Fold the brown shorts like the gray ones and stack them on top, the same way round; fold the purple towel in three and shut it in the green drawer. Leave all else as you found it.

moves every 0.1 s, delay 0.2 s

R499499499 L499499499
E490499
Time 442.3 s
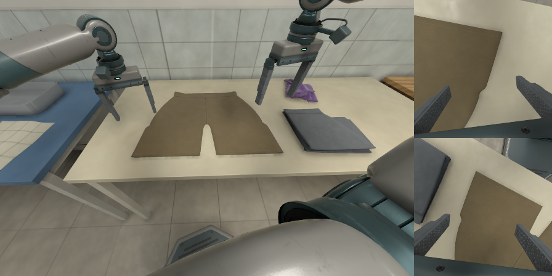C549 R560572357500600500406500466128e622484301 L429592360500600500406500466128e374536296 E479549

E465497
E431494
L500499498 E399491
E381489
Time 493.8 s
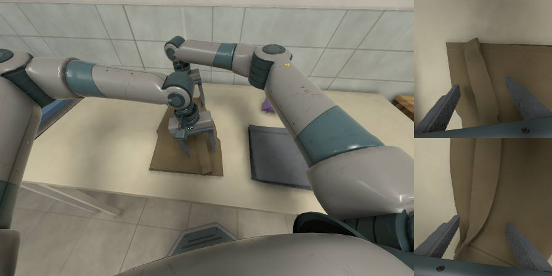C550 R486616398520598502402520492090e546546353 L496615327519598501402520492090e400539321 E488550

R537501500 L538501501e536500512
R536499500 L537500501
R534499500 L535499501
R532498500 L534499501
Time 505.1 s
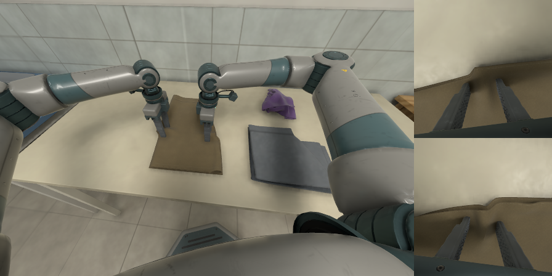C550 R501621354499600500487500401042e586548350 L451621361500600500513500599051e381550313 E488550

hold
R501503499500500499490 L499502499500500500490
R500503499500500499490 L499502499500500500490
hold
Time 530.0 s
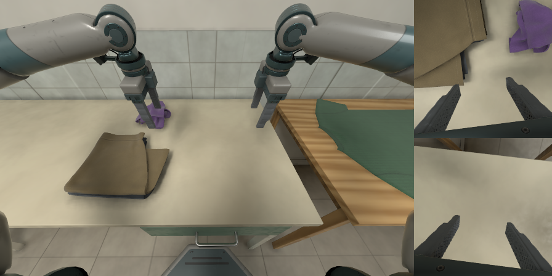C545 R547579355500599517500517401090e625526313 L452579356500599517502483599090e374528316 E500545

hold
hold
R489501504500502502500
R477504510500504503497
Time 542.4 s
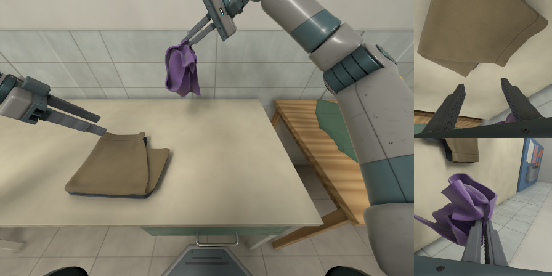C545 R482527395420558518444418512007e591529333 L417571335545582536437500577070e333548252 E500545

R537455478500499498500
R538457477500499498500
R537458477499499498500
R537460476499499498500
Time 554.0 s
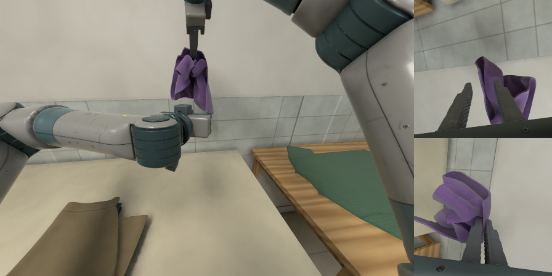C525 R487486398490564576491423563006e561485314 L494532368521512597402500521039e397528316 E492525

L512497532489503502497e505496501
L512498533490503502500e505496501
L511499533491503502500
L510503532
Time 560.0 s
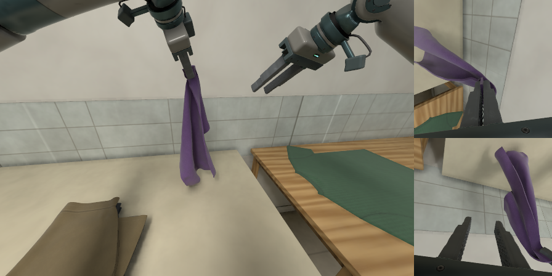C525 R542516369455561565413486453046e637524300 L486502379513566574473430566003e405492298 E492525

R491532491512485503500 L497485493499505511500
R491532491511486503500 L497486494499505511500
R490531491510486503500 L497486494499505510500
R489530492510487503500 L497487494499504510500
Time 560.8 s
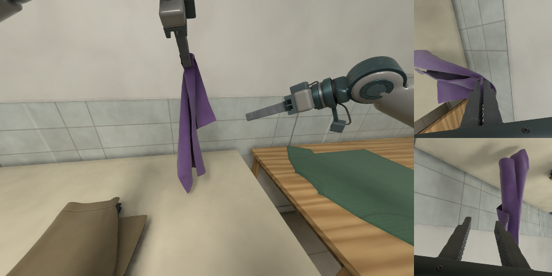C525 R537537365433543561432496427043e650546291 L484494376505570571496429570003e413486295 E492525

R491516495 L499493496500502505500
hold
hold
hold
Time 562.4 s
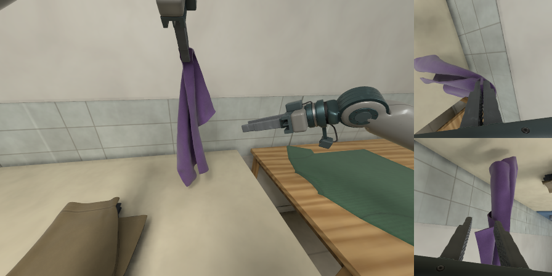C525 R534544364427538557438500421043e652551288 L484491375503571571503429571003e415484294 E492525

hold
hold
hold
hold
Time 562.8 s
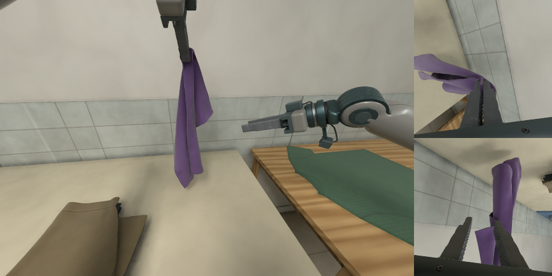C525 R534544364427538557438500421043e652551288 L484491375503571571503429571003e415484294 E492525

hold
hold
hold
hold
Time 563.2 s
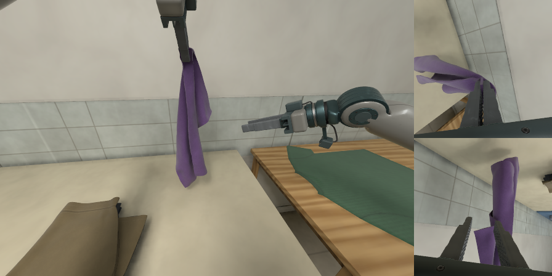C525 R534544364427538557438500421043e652551288 L484491375503571571503429571003e415484294 E492525

hold
hold
hold
hold
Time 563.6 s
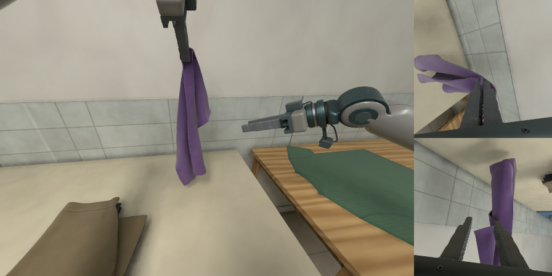C525 R534544364427538557438500421043e652551288 L484491375503571571503429571003e415484294 E492525

hold
hold
hold
hold
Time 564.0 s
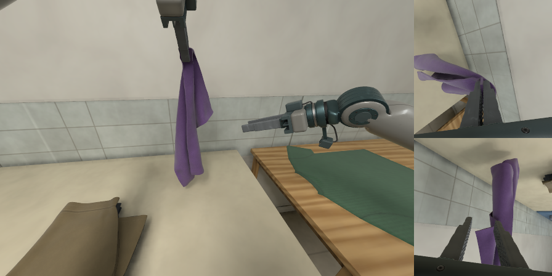C525 R534544364427538557438500421043e652551288 L484491375503571571503429571003e415484294 E492525

hold
hold
hold
hold
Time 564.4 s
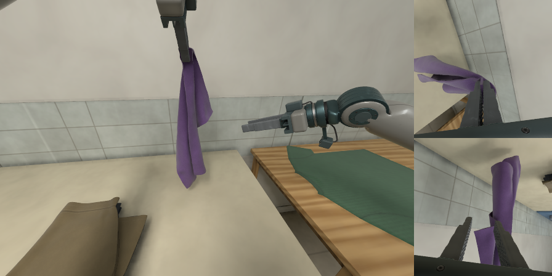C525 R534544364427538557438500421043e652551288 L484491375503571571503429571003e415484294 E492525

hold
hold
hold
hold
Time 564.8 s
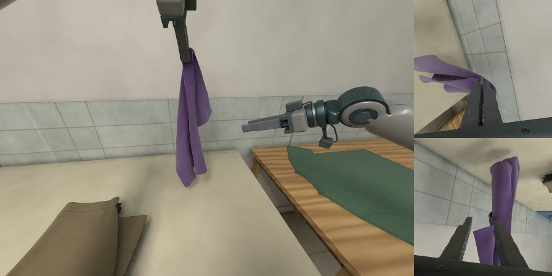C525 R534544364427538557438500421043e652551288 L484491375503571571503429571003e415484294 E492525

hold
hold
hold
hold
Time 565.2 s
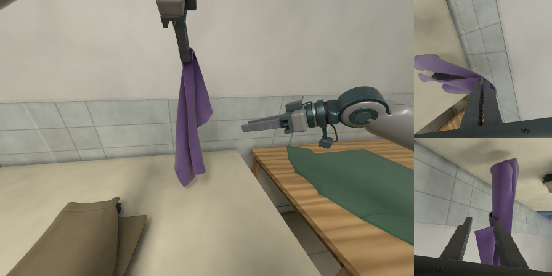C525 R534544364427538557438500421043e652551288 L484491375503571571503429571003e415484294 E492525

hold
hold
hold
hold
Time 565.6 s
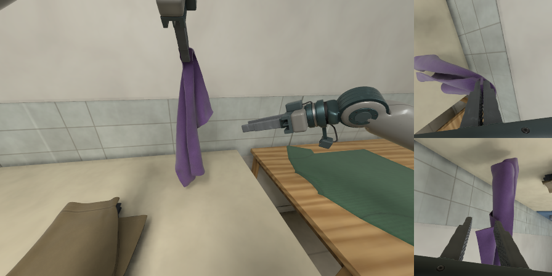C525 R534544364427538557438500421043e652551288 L484491375503571571503429571003e415484294 E492525

hold
hold
hold
hold
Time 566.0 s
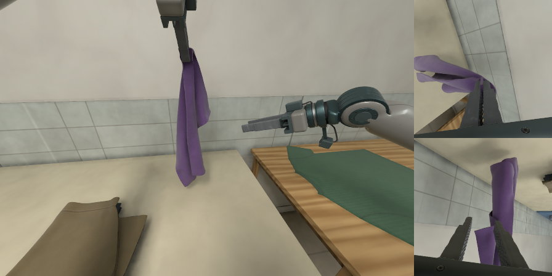C525 R534544364427538557438500421043e652551288 L484491375503571571503429571003e415484294 E492525

hold
hold
R499498498500499500500 L498499498500501500500
R497497498500498500500 L498499498500504500500
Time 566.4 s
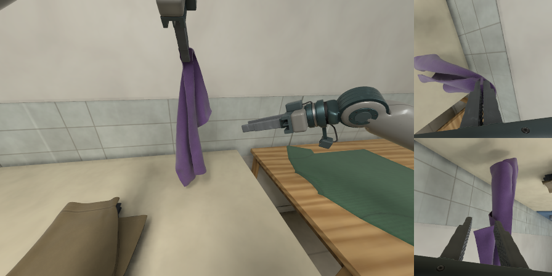C525 R534544364427538557438500421043e652551288 L484491375503571571503429571003e415484294 E492525

R495496497499497501500 L498499498500507500500
R492495497499496501500e496496505 L497500498500510500500
R491494497499495501500 L497500498500512500500
R491493497499495501500 L497500498500513500500
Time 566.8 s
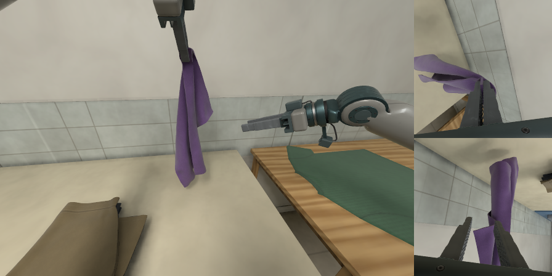C525 R533543364425538555440499420043e651550289 L483491375507571570507429570003e412485295 E492525

R491492496498494501500 L497499498500514500500
R490492496498493501500 L497499498500516500500e482511504
R488491495498493501500 L498500499500517499500
R487491496498493501500 L496500499500518499500
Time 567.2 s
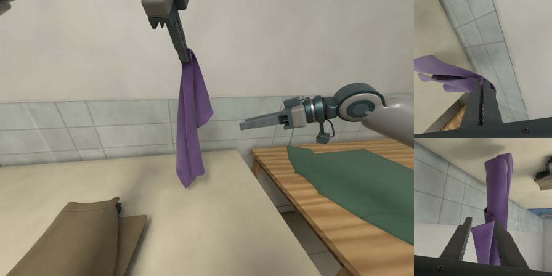C525 R530541363422538549446497416043e650549291 L483491375517571568518430569003e407489296 E492525

R487491495498492501500 L497500498500518499500
R487491496498492501500 L496500498501519500500
R487491496497492501500 L497499498501519500500
R487490496497492501500 L497499498501520500500
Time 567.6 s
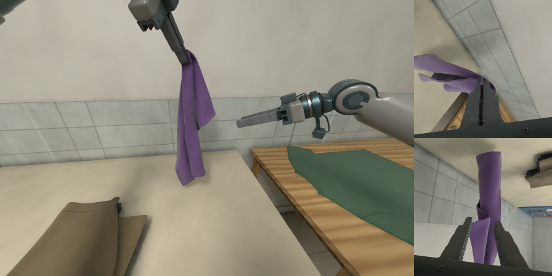C525 R527538362417538541453494412043e648549294 L482492375531571564530429564003e402493298 E492525

R487491495497492501500 L496499498500520500500
R487490495498492501500 L496500498500520500500
R487490495498492501500 L496500498500519500500
R488490495498492501500 L497500498500518499500
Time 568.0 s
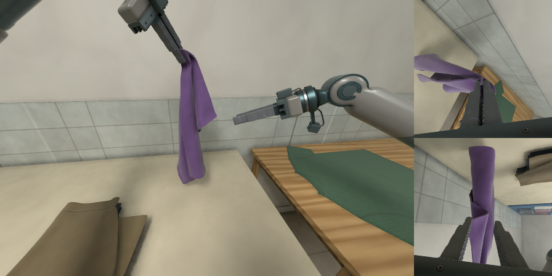C525 R523536361414538533461490408043e645548299 L481492375544571555544429556003e398498300 E492525

R488491495498492501500 L497500498500518499500e499511508
R488492496498493501500 L497500498500517499500
R489492496498493501500 L497499498501516500500
R490492496498494501500 L497499498501515500500
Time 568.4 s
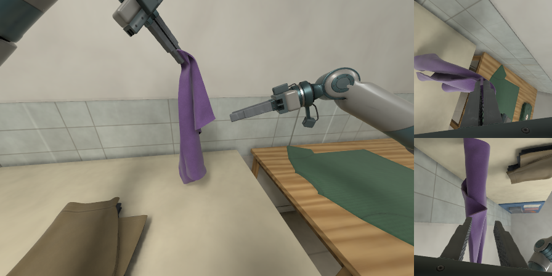C525 R519533360411538524469488406043e642548303 L481492375554571545554429546003e397502303 E492525

R491493496498494501500 L498500498501514500500
R491494497499495501500 L498500498500512500500
R492494497499496501500e493498508 L498500498500511500500
R494496497499497501500
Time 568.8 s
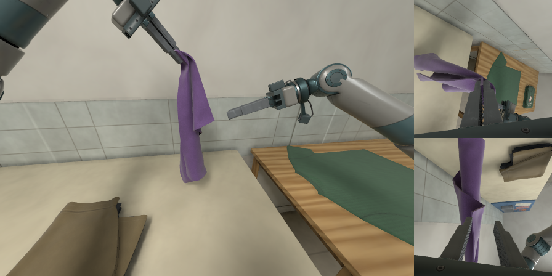C525 R517531359409537517476485404043e639548307 L480492375561570537560429537003e399505305 E492525

hold
R498498498500499500500
hold
hold
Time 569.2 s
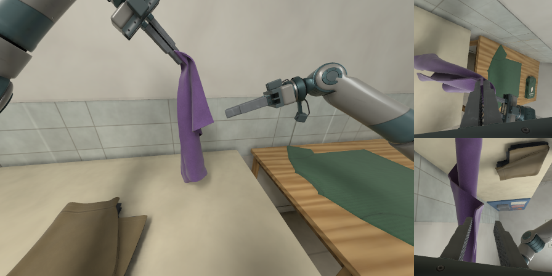C525 R515531359408537514479484404043e638547308 L480493375563571533562429533003e400505306 E492525

hold
hold
hold
hold
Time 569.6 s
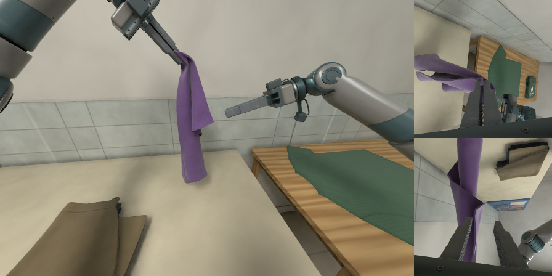C525 R515530359408537514479485404043e638547308 L480493375563571533562429533003e400505306 E492525

hold
hold
hold
hold
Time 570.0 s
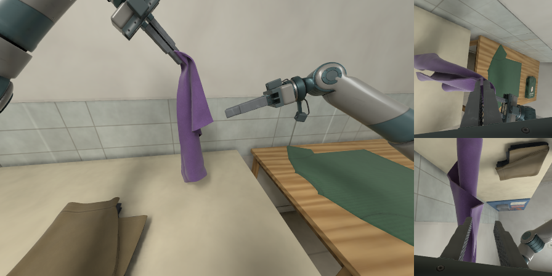C525 R515530359408537514479485404043e638547308 L480493375563571533562429533003e400505306 E492525

hold
hold
hold
hold
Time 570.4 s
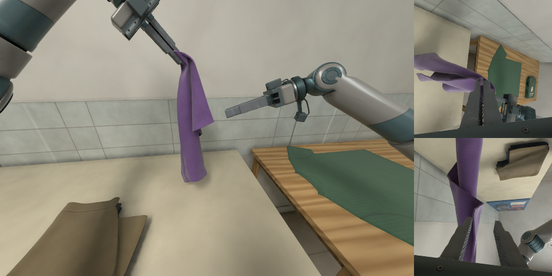C525 R515530359408537514479485404043e638547308 L480493375563571533562429533003e400505306 E492525

hold
hold
hold
hold
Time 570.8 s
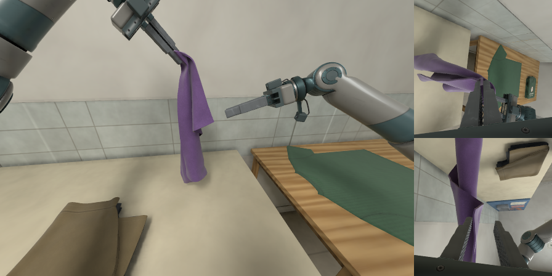C525 R515530359408537514479485404043e638547308 L480493375563571533562429533003e400505306 E492525

hold
hold
hold
hold
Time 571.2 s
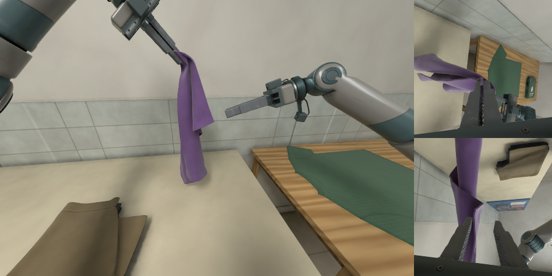C525 R515530359408537514479485404043e638547308 L480493375563571533562429533003e400505306 E492525

hold
hold
hold
hold
hold
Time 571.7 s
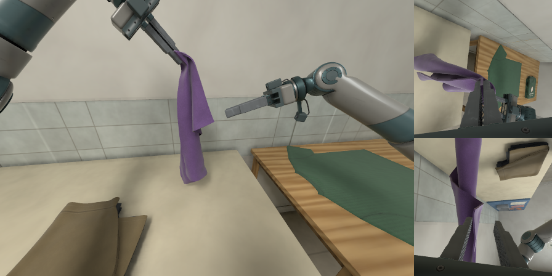C525 R515530359408537514479485404043e638547308 L480493375563571533562429533003e400505306 E492525

hold
hold
hold
hold
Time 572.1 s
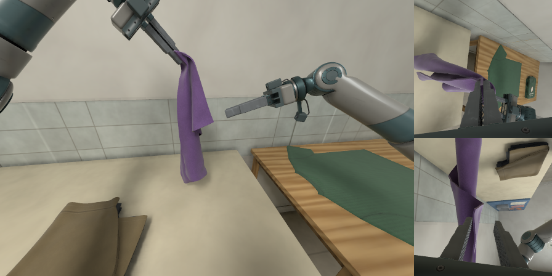C525 R515530359408537514479485404043e638547308 L480493375563571533562429533003e400505306 E492525

hold
hold
hold
hold
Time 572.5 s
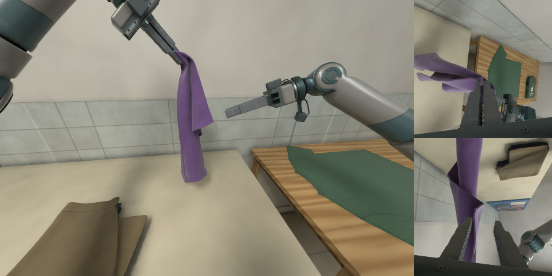C525 R515530359408537514479485404043e638547308 L480493375563571533562429533003e400505306 E492525

hold
hold
hold
hold
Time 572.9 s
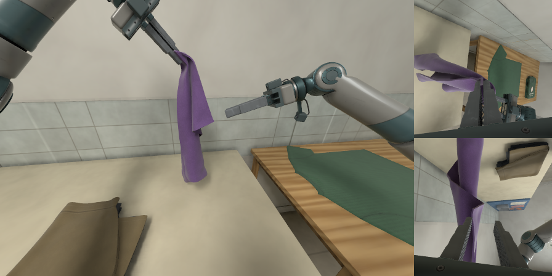C525 R515530359408537514479485404043e638547308 L480493375563571533562429533003e400505306 E492525

R498501503499498501500
R497502507499495502500
R494504512498492503500
R491505514498489504496
R488507513498488505500
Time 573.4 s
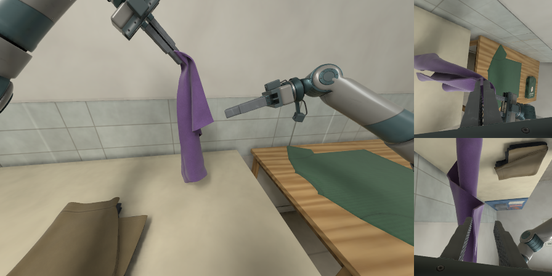C525 R515531361407536510483483403043e636549310 L480493375563571533562429533003e400505306 E492525

R486508511497487505494
R484509507497487505500
R481508504498488505500 L499498497501501500500
R477508500499492504500e478509519
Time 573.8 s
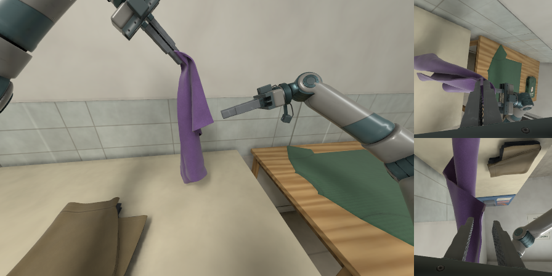C525 R510534366405530494500479402037e629555318 L480493375563571533562429533003e400505306 E492525

R473509497499495502497
R470508495
R471506495 L499498498
R479504496
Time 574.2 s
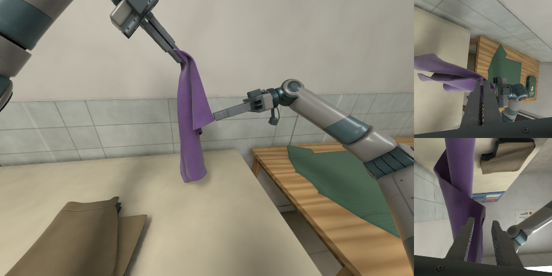C526 R504536366405528488506478403034e624556323 L480491375563571533563429532003e401504306 E492525

hold
hold
hold
R499499498
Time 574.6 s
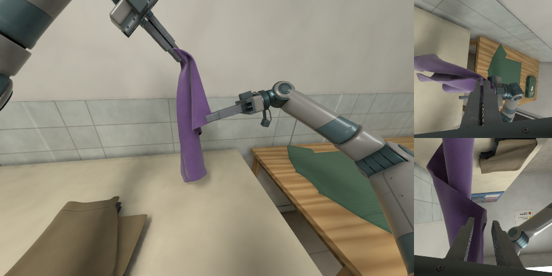C526 R498537365405528488506478403034e621556325 L480491375563571533563429532003e401504306 E492525

hold
hold
hold
hold
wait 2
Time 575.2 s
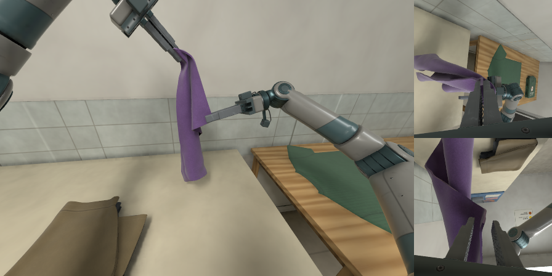C525 R498537365405528488506478403034e621556325 L480491375563571533563429532003e401504306 E492525

hold
hold
hold
hold
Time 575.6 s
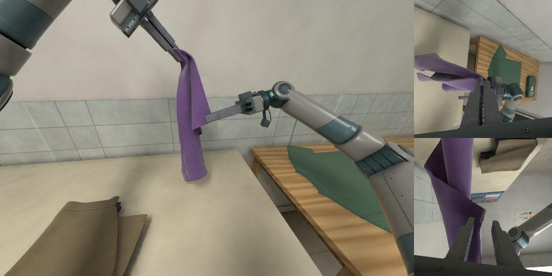C525 R498537365405528488506478403034e621556325 L480491375563571533563429532003e401504306 E492525

hold
hold
hold
hold
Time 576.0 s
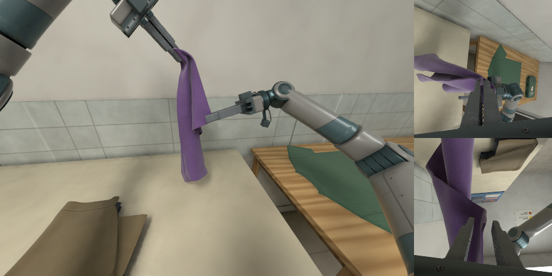C525 R498537365405528488506478403034e621556325 L480491375563571533563429532003e401504306 E492525

hold
hold
hold
hold
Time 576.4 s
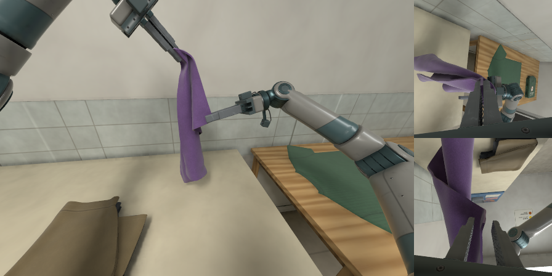C525 R498537365405528488506478403034e621556325 L480491375563571533563429532003e401504306 E492525

R499499499500500500466
hold
hold
hold
hold
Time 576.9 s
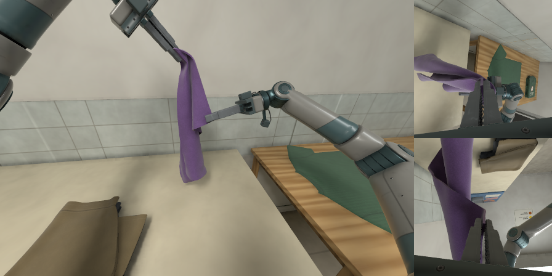C525 R498537365405528488506478403003e621556325 L480491375563571533563429532003e401504306 E492525

hold
hold
hold
R500499499501501499500
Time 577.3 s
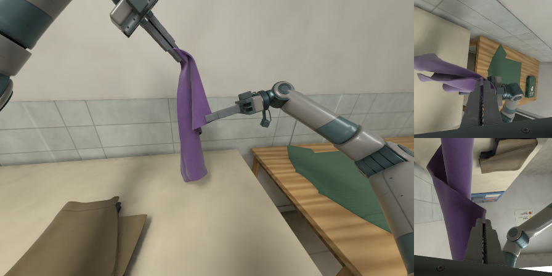C525 R498537365405528488506478403003e621556325 L480491375563571533563429532003e401504306 E492525

R503497499502501497500 L499499499500498500500
R506495500503501495500 L498500499499495500500
R509494501504501493500 L498500499499493501500
R511493502505501492500 L497500499499492501500
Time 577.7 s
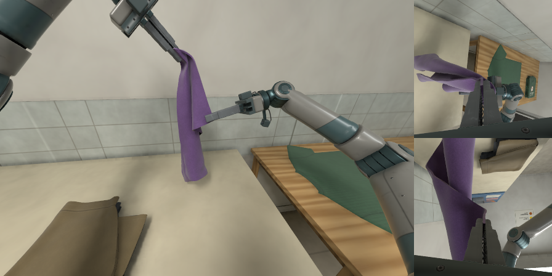C526 R499537365405529489505479402003e622555324 L480491375563571533562429533003e401504305 E492525

R512493503507501491500 L497500499499491501500
R512492503507501490500 L497500499498490501500
R513491504507502489500 L497500499498490501500
R513490504507502488500 L497500500498489501500
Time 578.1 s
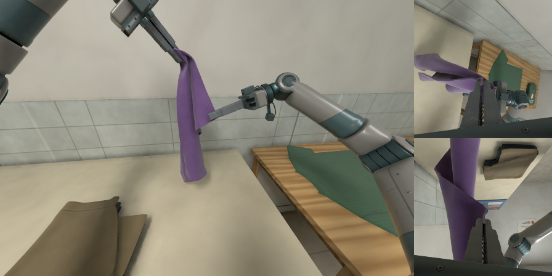C525 R503535366408538492503484401003e622549324 L479492375559572538560430540003e400503304 E492525

R514490504508502488500 L497501500498488501500
R515489505509502487500 L497502500498487501500
R515488506509502487500 L497502500498487501500
R516488506509502486500e493471497 L497502499498487501500
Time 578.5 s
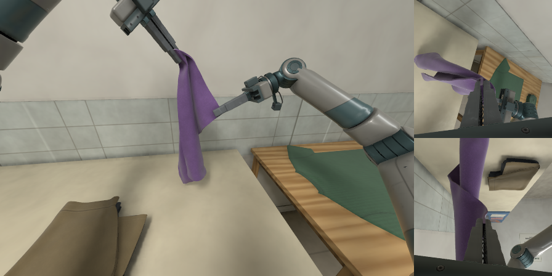C525 R507532368413549497499492400003e621542323 L479492376553573543555432549003e400501303 E492525

R515487506509502486500 L497502500497486501500
R515487506510502485500 L497502500497486501500
R515486506510503485500 L497502500497485501500e506490495
R515486506510503485500 L497502500498485501500
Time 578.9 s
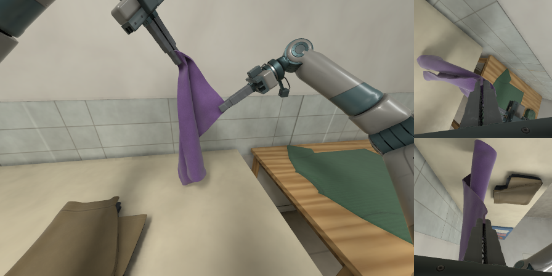C525 R512529370421562503497502400003e619533322 L478493376545575548548434558003e401499302 E492525

R515485507510503485500 L497502500498485501500
R514485507510502485500 L497503500497485502500
R513484508510502484500 L497504500497485502500
R513484508510502484500 L498504500497484502500
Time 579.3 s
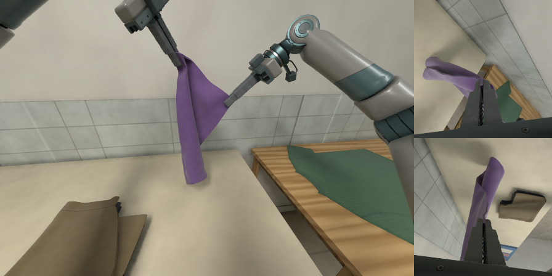C525 R517524373433573513495513401003e615524321 L478494377536577553538437567003e402496300 E492525

R513483508511502484500 L498504500498484501500
R513483508511503485500 L498503500498485501500
R512483507511502485500 L498504500498485501500
R511483508510503485500e484474494 L498505500497486501500
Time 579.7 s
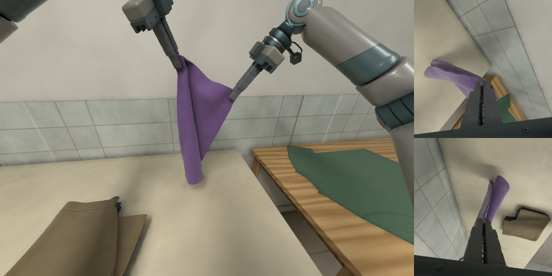C525 R522520376446582522497524403003e611516320 L477496377525579555527439575003e406493299 E492525

R511483508510502485500 L498505501497485501500
R510483508509502486500 L498504501497486501500
R509483508509502486500 L498504500498486502500e516493498
R509484508509502487500 L499504500498487502500e516493498
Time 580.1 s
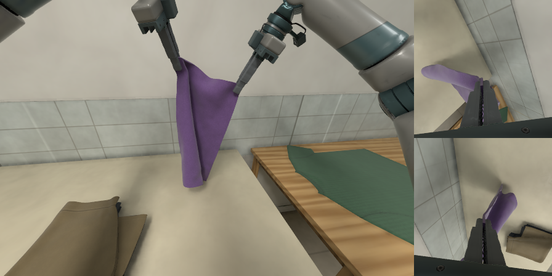C525 R526514379463587533500536407003e606508318 L477498378514582556514443581003e411491299 E492525

R508484508509502487500 L498505500498487501500
R507484507509502488500 L498505500498488501500
R506485507508502488500 L498505500498488501500
R505485507507502489500 L498504500498489501500
